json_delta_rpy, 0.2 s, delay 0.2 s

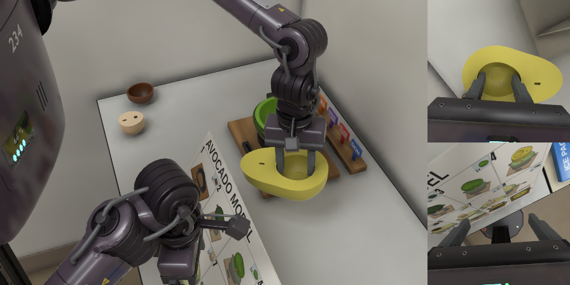R 316 -17 237, 8 0 -100, 0 -100 0, 110. L 481 283 167, 8 -4 -100, -98 15 -8, 48. Base. Camera 425 -423 955, -11 69 -71, 99 10 -5

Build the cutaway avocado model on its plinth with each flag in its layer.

{"left": {"position": {"x": -10.5, "y": 33.1, "z": 7.9}, "rotation": {"roll": -1.5, "pitch": -0.3, "yaw": 14.4}, "grip": 0.55}}
